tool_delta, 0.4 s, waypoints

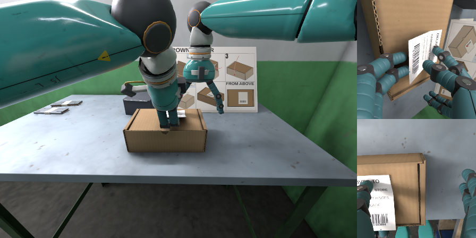R 61 178 412, 2 100 0, 100 -2 1, 126, tips 0 -76 145, 12 74 146, -12 74 147. L -17 161 338, 9 79 61, 1 -62 79, 20, tips 0 18 145, 12 -22 146, -12 -17 147. Base. Camera 268, 0 47 89, 100 0 0

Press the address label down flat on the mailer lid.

R500501507496499501492t500506502i500500500m500500499 L500488489500500500499t500500500i500505500m500498500 B500500500
